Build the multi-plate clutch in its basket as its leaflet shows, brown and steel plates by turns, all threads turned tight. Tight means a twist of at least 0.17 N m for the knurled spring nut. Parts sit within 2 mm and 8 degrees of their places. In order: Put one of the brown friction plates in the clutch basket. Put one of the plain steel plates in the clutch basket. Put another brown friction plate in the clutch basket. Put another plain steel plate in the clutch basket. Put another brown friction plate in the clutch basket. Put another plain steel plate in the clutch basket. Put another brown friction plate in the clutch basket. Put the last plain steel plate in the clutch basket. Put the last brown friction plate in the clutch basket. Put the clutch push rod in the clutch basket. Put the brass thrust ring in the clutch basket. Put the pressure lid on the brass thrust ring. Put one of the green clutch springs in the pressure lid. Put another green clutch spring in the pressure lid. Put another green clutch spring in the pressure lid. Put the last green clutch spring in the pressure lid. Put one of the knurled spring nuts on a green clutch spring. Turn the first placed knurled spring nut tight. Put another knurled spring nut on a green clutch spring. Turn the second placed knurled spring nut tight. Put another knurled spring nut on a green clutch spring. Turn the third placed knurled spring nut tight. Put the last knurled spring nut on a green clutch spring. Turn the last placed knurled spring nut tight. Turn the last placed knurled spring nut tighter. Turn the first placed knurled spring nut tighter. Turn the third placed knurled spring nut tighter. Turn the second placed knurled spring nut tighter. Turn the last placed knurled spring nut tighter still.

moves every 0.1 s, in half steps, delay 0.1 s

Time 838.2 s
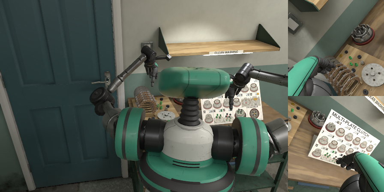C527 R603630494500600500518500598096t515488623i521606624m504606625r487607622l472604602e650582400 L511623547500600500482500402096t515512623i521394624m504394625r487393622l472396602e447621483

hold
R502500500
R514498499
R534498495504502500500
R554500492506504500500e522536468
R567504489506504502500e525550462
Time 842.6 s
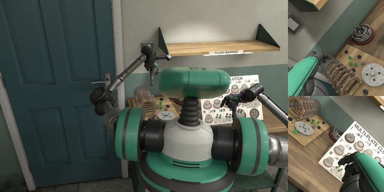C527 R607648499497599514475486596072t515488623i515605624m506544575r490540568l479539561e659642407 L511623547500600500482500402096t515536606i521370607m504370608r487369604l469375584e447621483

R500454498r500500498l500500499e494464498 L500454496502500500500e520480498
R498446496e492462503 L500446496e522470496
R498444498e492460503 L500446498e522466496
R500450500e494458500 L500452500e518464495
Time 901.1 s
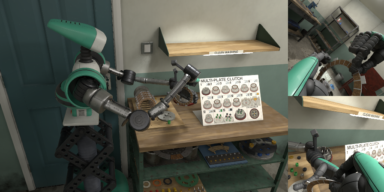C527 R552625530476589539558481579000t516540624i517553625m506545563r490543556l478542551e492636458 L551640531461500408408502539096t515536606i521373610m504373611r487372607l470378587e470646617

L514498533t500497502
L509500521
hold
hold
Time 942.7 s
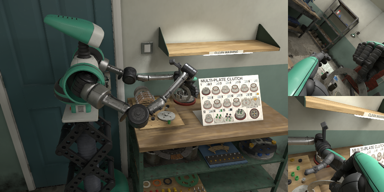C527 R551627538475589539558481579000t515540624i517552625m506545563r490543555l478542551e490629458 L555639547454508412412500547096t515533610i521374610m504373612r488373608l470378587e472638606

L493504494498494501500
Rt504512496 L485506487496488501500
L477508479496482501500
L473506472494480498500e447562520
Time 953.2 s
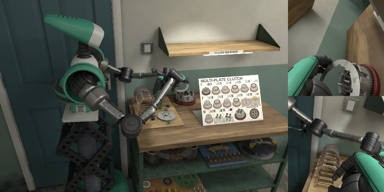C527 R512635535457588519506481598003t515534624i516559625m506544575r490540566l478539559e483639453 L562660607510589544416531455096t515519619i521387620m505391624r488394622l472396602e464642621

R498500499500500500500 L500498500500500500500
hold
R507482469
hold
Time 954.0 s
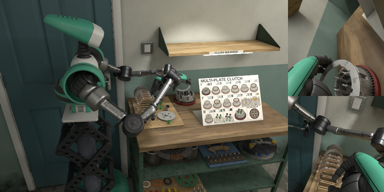C527 R509639543457588517500481598003t515534624i516559625m506544575r490540566l478539559e484641457 L566663614509593536409522466096t515519619i521387620m505391624r488394622l472396602e463642624

Le493538457
L501498498e493536450
Le494534446
Le493530442
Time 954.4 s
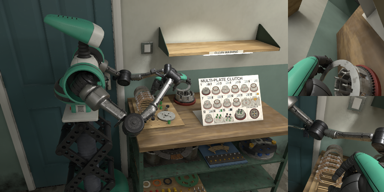C527 R509639543457589517500482598003t515534624i516559625m506544575r490540566l478539559e484641457 L566664615509593535409522466096t515519619i521387620m505391624r488394622l472396602e462648617

Le495526445
hold
L498500499
hold
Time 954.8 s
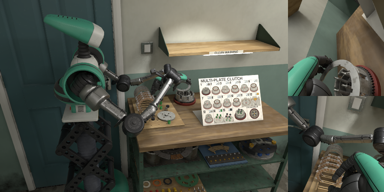C527 R510639543457588517500482598003t515534624i516559625m506544575r490540566l478539559e484641457 L566664614509593535409522466096t515519619i521387620m505391624r488394622l472396602e461653607

hold
hold
R494506513500498500500 L504500507498494499500
R490514528500494500500 L512502516494486500500
R486526550501492498500 L521506531487474501500e529464508
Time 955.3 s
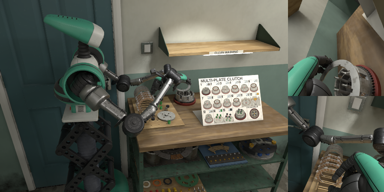C527 R509640544456589517500482598003t515534624i516559625m506544575r490540566l478539559e484641457 L566664615509593535409522464096t515519619i521387620m505391624r488394622l472396602e461653607

R482534566501490498500 L530510542481464501500e539444517
R482538574 L535512553479458500500e546434507
R484534572500496500500 L535512553479458500500
R488532565 L528516543482462499500
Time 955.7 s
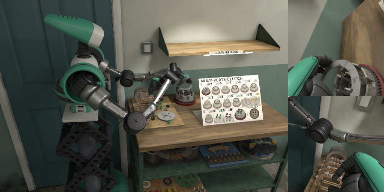C527 R506646556456589514494482598003t515534624i516559625m506544575r490540566l478539559e485643466 L572666623501597525420515442096t515519619i521387620m505391624r488394622l472396602e469643608

R489530561 L521522531485472500500
R491526554 L510532517492484500500
R492522545 L504538507498492499500
R496514530 L500542500
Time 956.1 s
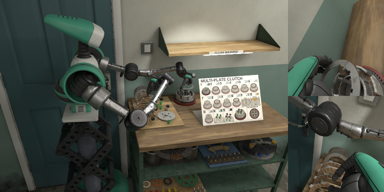C527 R504653569455589513493482598003t515534624i516559625m506544575r490540566l478539559e486645475 L576671629496599514435508425096t515519619i521387620m505391624r488394622l472396602e476631605

R496506515 L501538498
L499530498
L499518498
L498508499
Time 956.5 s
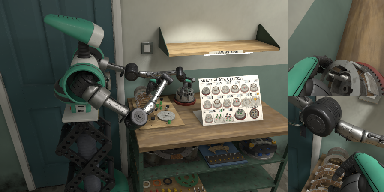C527 R503655573456589513493482598003t515534624i516559625m506544575r490540566l478539559e486646478 L576680630496599514436508424096t515519619i521387620m505391624r488394622l472396602e476631603

hold
hold
L500498500
hold
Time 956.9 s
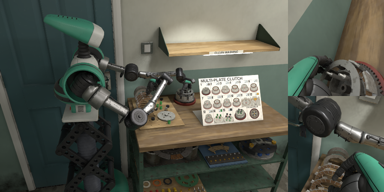C527 R503655573456589514493482598003t515534624i516559625m506544575r490540566l478539559e486646478 L576681629496599514436508424096t515519619i521387620m505391624r488394622l472396602e476632603

R500500500
R500502500
R500512500 L498500499
R500526500502500499500 L498500501501502498500
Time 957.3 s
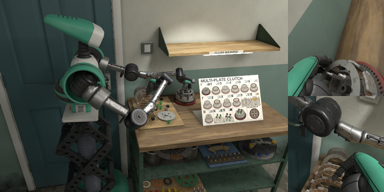C527 R504655573456589514493482598003t515534624i516559625m506544575r490540566l478539559e486646478 L576681629496599514436508424096t515519619i521387620m505391624r488394622l472396602e476631603

R502536501
R500538500
R500532500 L500500500
R498524499
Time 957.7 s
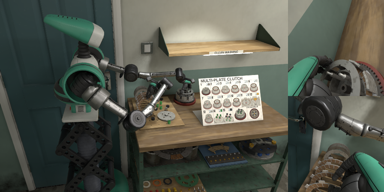C527 R504663573456589515493481598003t515534624i516559625m506544575r490540566l478539559e484649478 L576681630497599514435509424096t516519619i521387620m505391624r488394622l472396602e475633604

R500512500
R500504500
hold
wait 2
Rt500503500i500498500 L498502501
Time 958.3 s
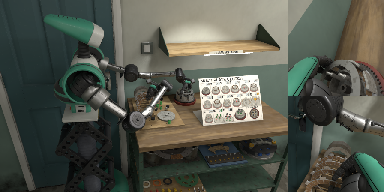C527 R504665573456589515493481598003t515534624i516559625m506544575r490540566l478539559e483650477 L576681630497599514435508424096t516519619i521387620m505391624r488394622l472396602e475633604

Rt500505500i500496500
Rt500505500i500496500
Rt500505500i500495500
Rt500504500i501495500 L499502502t496496501i500505502m499502500
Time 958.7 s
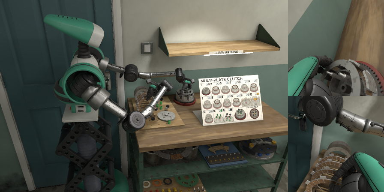C527 R504665573456589515493481598000t515538624i516556625m506544575r490540566l478539559e483650477 L576681630497599514435508424096t517519619i521387620m505391624r488394622l472396602e475633604

Rt500502500i500497500
Rt500504498i501495498m500500499r500501499 L499502502502502499500
Rt501509496i502491496m500500497r500500497l501501498
Rt501512495i502489495
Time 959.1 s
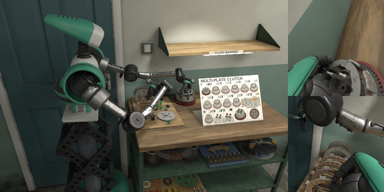C527 R504665573456589515493481598000t515539624i516554626m506544574r490540565l478539559e483650477 L576681630497599514435509425096t516519619i521387620m504391624r488394622l472396602e475633604

Rm500500497r500500497l501500497
Rm500500497r500500497l500500498 Lt495496501m501503501
Ri502489496m500500497l500500498
Rm500500497r500500497l500500498
hold
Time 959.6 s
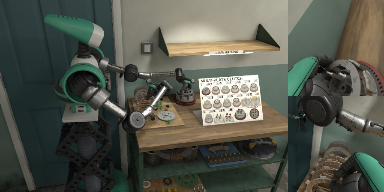C527 R504665573456589515493481598000t515541624i516554625m506544569r491540561l479540555e483650477 L576681630497599514435509424096t516519619i521387620m504391624r488394622l472396602e475633604

Rm500500497r499500497l500501498
hold
Rm500500497r500501498l500501498
hold
Rm500501498r500501499l500501498
hold
R499500502m500501498r499501499 L498502501
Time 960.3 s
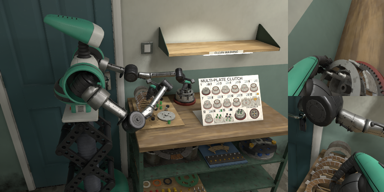C527 R504665573456589515493481598000t515541624i517554625m506545564r490541557l478542551e483650477 L576681630497599514435509424096t516519619i521387620m504391624r488394622l472396602e475633604

hold
hold
R499498502r500502500
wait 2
Lt497498501i500502501m500501500r501501500
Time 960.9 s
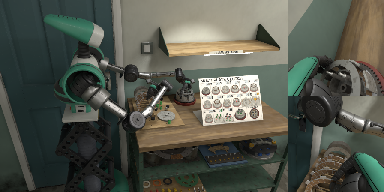C527 R504665574456589515493481598000t515541624i517554625m506545562r490543556l478542551e483650478 L576681630497599514435509424096t516519619i521387620m504391624r488394622l472396602e475633604

L499504504t499500500i500500501m500500501r500500501
Lt500501499i500499499m500499499r500499500l500499499
L497506503t498502499i500499499m500499499r500499499l500498499
Lt501502499i500498498m500498498r500498498l500497498
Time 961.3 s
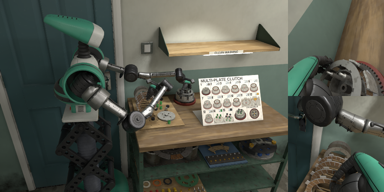C527 R504665574456589515493481598000t515541624i517554625m506545562r490543556l478542551e483650478 L576681630497599514435509425096t518520618i522385619m504390623r488393622l472395601e475633604

Lt500503499i500497498m500497498r500497498l500497498
Lt496509495i500492494m500488492r500489493l500489492
L500502500t496510493i500494495r500485490l499488490
Lt494508492m500492494
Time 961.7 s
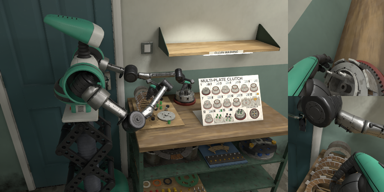C527 R504665574456589515493481598000t515541624i517554625m506545562r490543556l478542551e483650478 L575682630497599515435509425096t517528615i522379615m504382618r488386617l471387595e475634604

Rt502510497 Lt498501498
Lt500498502i499500500
Lt501498502
Lt501499501i500502502m500502502r500503502l501502502
L500494500498500499500t500494504i500507506m500508506r500509506l501507506
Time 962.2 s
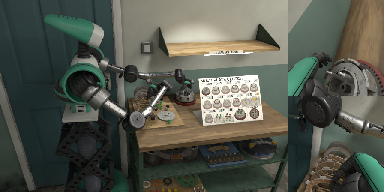C527 R504665574456589515493481598000t516540624i517554625m506545562r490543556l478542551e483650478 L576682630497599515435509425096t515530612i521377613m504377614r488377611l470381590e475634604

L499488502494500500500t500488507i500512508m500512508r500512508l501510509
L501484504486500498500i500514509m500512508r500511507l501510508
L502482507478500496500t500494504i500513507m500512506r500511505l501510507
L501488504480500497500t500507496i500513504m500512503r500511503
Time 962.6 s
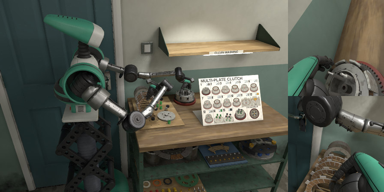C527 R504665574456589515493481598000t516540624i517554625m506545562r490543556l478542551e483650478 L576680630498599510435506425096t515521618i521389621m504388622r488388619l472390599e475634605

L501492502488500497500t500504497i500503501m500501500r500506501l500505503
L500496500494500498500t500495501i500502501m500500501r500505500l500504503
Lt500497501i500499499m500504500l500501501
Lt500493504m500505500l500501501
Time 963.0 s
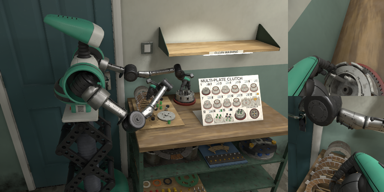C527 R504665574456589515493481598000t516540624i517554625m506545562r490543556l478542551e483650478 L576678630500600500435500424096t515522617i521400626m504395625r488399621l472398604e474634607

Lt500497502i500501499m500504499l500501501
Lt500498501m500501500
Lt500501500
Lt500504499m500501500
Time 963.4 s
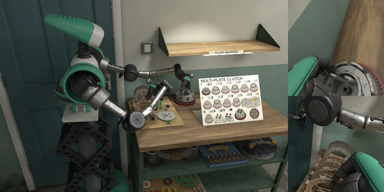C527 R504665574456589515493481598000t516540624i517554625m506545562r490543556l478542551e483650478 L576678631500600500435500424096t515517620i521402625m504401625r488400621l472401605e474634607

Lt500509495i500502501m500502500
Lt500509494i500499500m499500500l500499500
Lt500502498i500499500
L500500500t500493504m500499500
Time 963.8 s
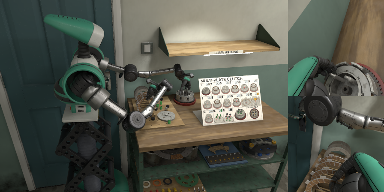C527 R504665574456589515493481598000t516540624i517554625m506545562r490543556l478542551e483650478 L576678630500600500435500424096t515526615i521402625m504401625r488400621l472400605e474634607

L501504502502502499500
L503508503505502495500l500499500
L505514505506500493500
L507518506508500494500
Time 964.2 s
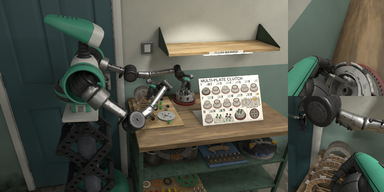C527 R504665574456589515493481598000t516540624i517554625m506545562r490543556l478542551e483650478 L577680631502600502434503425096t515519620i521401625m504401625r488400621l472401605e474635607

L505516505505500495500t500506497i500502500m500501500
R500500500 L501518502503500497500t500505496i500505501m500501500
L501518502500502500500t500501498i500506501m500501500
L499518502499504502500
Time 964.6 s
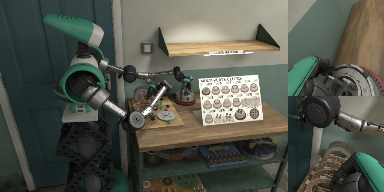C527 R504665573457589515493481598000t516540624i517554625m506545562r490543556l478542551e483650478 L578681632506600506434509425096t515520618i520403626m504405625r488400621l472401605e473636607

L499516504499506504500
L501516504497506503500t500502499m500500501r500508500l500506503
L503516505497506503500i501502501m500498501r500500501l499500500
L501516502497506503500t500501500m500498500r500498500l500499499
